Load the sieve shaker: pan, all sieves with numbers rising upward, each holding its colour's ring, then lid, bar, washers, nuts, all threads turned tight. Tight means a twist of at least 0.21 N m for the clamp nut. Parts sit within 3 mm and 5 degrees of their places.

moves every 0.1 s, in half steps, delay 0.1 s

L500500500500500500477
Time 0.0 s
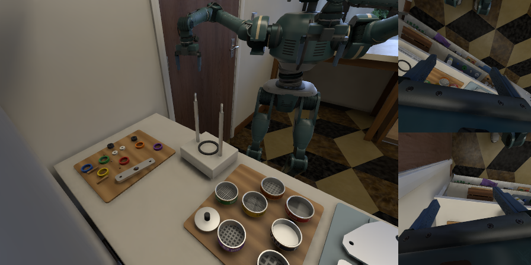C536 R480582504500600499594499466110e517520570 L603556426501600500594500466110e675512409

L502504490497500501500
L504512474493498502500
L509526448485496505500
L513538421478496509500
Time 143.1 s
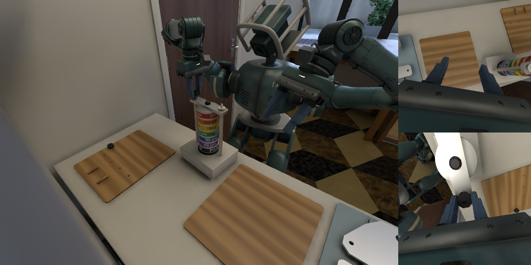C536 R491574408499600500420500440027e468531479 L540566343447582477460500592063e634559356

R501500498500604500500
R501500498500606500500e501500498
R501500498500606500500e493506495
R501500498500604500500
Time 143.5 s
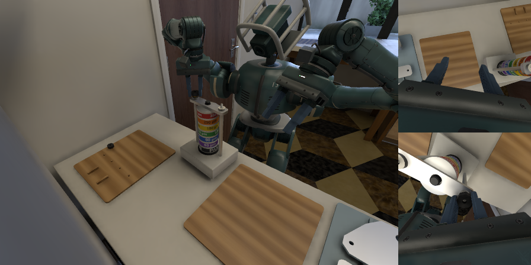C536 R491574408499600500401499514027e467532479 L540566343447582477460500592063e634559356

R501500498500604500500e503498499
R501500498500604500500e497504497
R501500498500606500500e497504497
R501500498500606500500e498502499
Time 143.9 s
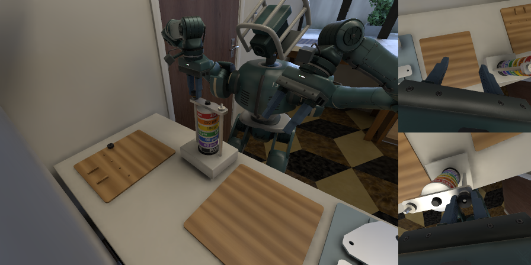C536 R491574408499600500440499580027e467532478 L540566343447582477460500592063e634559356

R501500498500604500500e498502499
R501500498500604500500
R500500500500606500500e502498501
R500500500500606500500
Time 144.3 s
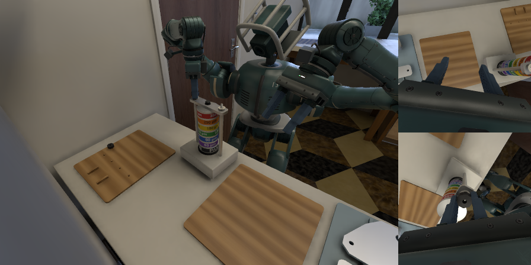C536 R491574408499600501513500599027e468531478 L540566343447582477460500592063e634559356

R500500500500598500500
R500500500500562500500
hold
hold
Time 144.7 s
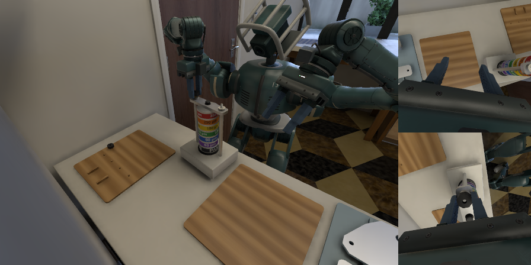C536 R491574408499600501571500570027e470530479 L540566343447582477460500592063e634559356

hold
R500500500500500500510
R500500500500500500509
hold
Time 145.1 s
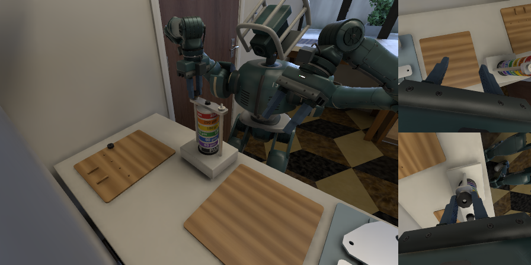C536 R491574408499600501572500569033e470530479 L540566343447582477460500592063e634559356

hold
R500500500500476500500
R500500500500434500500
R500500500500406500500
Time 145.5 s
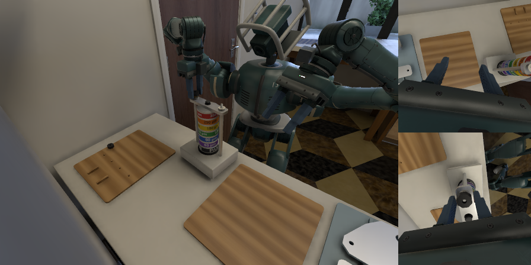C536 R491574408499600501562500578036e469530479 L540566343447582477460500592063e634559356

R500500500500398500500
R500500500500396500500
R500500500500396500500
R500500500500394500500e483520489
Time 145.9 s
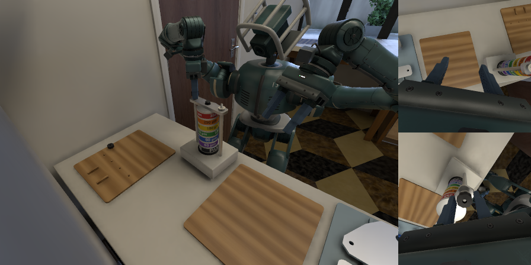C536 R491574408499600500490499600036e464536476 L540566343447582477460500592063e634559356

R500502500500396500500
R500500500500396500500
R498500499500396500500
R500500500500396500500e488520487
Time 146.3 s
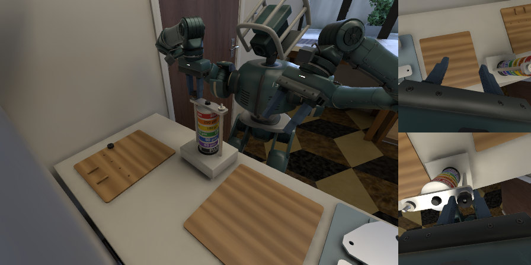C536 R491574408499600500423499563036e460541473 L540566343447582477460500592063e634559356

R500500500500396500500
R500500500500394500500e496508494
R500502500500394500500e499504497
R500500500500396500500e502498501
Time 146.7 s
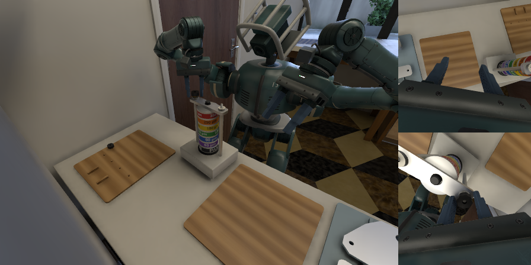C536 R491574408499600500401499490036e458544471 L540566343447582477460499592063e634559356

R500500500500396500500e500500500
R500500500500396500500e502496501
R500500500500394500500e499502497
R500500500500394500500e500498500
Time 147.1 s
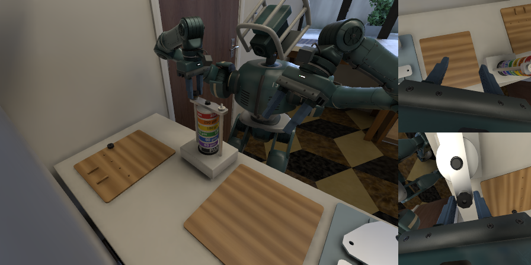C536 R491574408499600500437500423036e458544471 L540566343447582477460500592063e633559356

R500500500500396500500e499502497
R500500500500396500500e502500501
R500500500500396500500e499502497
R500498500500396500500e500498500
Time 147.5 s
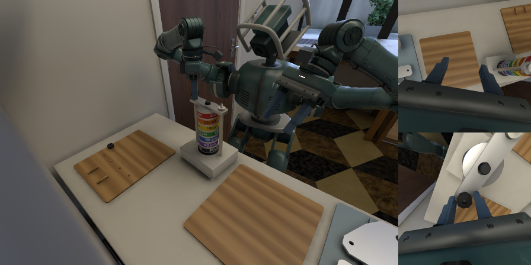C536 R491574408499600500510500401036e458544471 L540566343447582477460499592063e634559356

R500500500500396500500e502498501
R500500500500394500500e502498501
R500500500500394500500e501500498
R500500500500396500500e501500498
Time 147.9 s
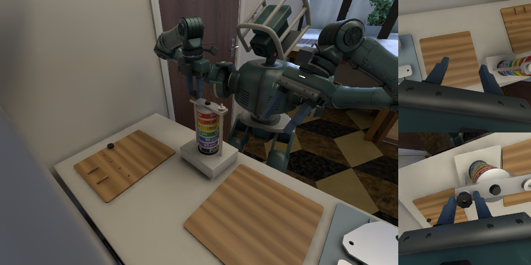C536 R491574408500600500578500437036e458544471 L540566343447582477460499592063e634559356

R500502500500396500500
R500500500500418500500
R500500500502460501500
R500500500e502496501
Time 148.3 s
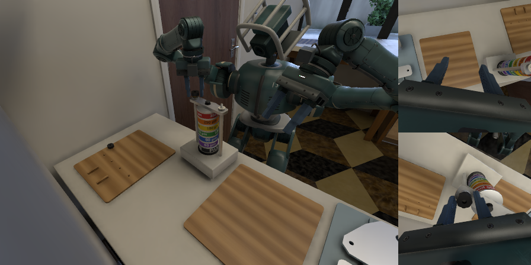C536 R491574408500600500600500497036e457546469 L540566343447582477460500592063e633559356

hold
R500500500500502500480
R500500500
hold
